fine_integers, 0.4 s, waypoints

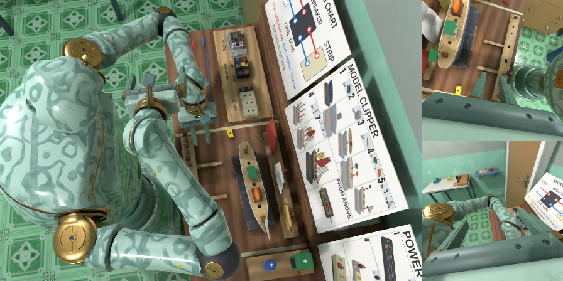R 288 96 492, 11 91 -40, 99 -7 12, 110. L 369 52 165, 2 -49 -87, -100 -3 -1, 28. Base. Camera 372 -375 1225, 2 37 -93, 99 -14 -3
28845,9638,49220,-15338,-15493,-11258,11000,36904,5175,16480,19667,-19140,5176,2778,0,0,0

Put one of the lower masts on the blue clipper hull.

28847,9627,49212,-15343,-15501,-11261,11000,32736,12394,12748,19562,-19433,4909,2778,6,-18,2
